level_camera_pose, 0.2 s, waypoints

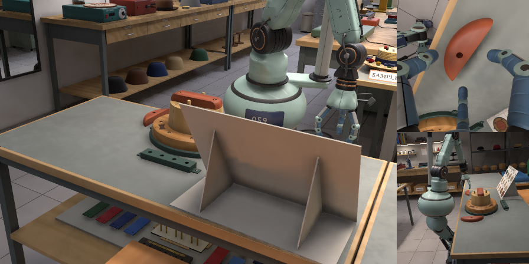R 448 516 1206, -6 99 -8, -48 -10 -87, 83, tips 0 -50 147, 43 25 147, -43 25 147. Base. Camera 591, 1 39 92, 100 -2 0
R612629551494599492452490413083t500500500i500500500m500500500 B500500500

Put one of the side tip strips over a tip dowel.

R613632551495599491452490413084
